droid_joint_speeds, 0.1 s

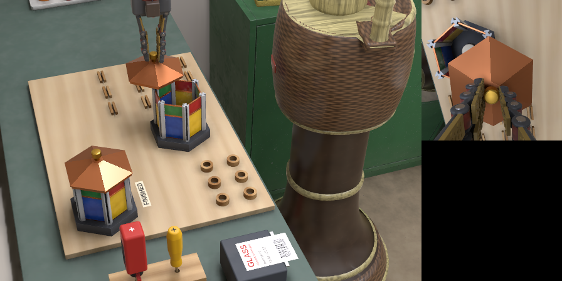R joints -19 11 32 93 -1 43 -75, 549 182 1150, 1 -1 -100, 100 9 1, 20. Torso joints 415. Base. Camera 564 1667 2111, -8 -76 -65, -99 11 0

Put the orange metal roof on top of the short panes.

[-0.22, -0.13, 0.07, 0.19, 0.03, -0.09, 0.02, 1.00, 0.000, 0.000, 0.000, 0.00]
